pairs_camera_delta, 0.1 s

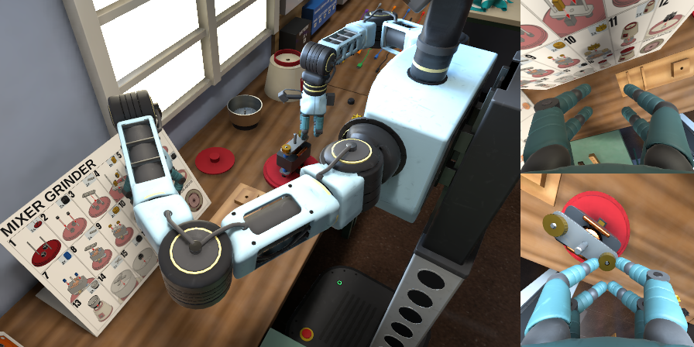R 137 -116 1082, 0 71 70, 3 -70 71, 19, tips 18 -18 131, 19 17 131, -19 7 128, -19 -8 128. L -215 53 820, 1 71 70, 76 -46 46, 43, tips 19 30 131, 19 -30 131, -19 -29 131, -19 30 131. Base. Camera 815, 0 -71 -70

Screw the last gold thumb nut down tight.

R: position x=+0 y=+0 z=+0 rotation rx=+0.0 ry=+0.3 rz=+0.1 grip=+2 thumb thumb_x=+0 thumb_y=-2 thumb_z=+0 index index_x=+0 index_y=+2 index_z=+0 middle middle_x=+0 middle_y=+2 middle_z=+0 ring ring_x=+0 ring_y=-2 ring_z=+0 | L: position x=+0 y=+0 z=+0 grip=+1 thumb thumb_x=+0 thumb_y=+0 thumb_z=+0 index index_x=+0 index_y=+0 index_z=+0 middle middle_x=+0 middle_y=+1 middle_z=+0 ring ring_x=+0 ring_y=+0 ring_z=+0 | base forward=+0 left=+0 turn_left=+0.0
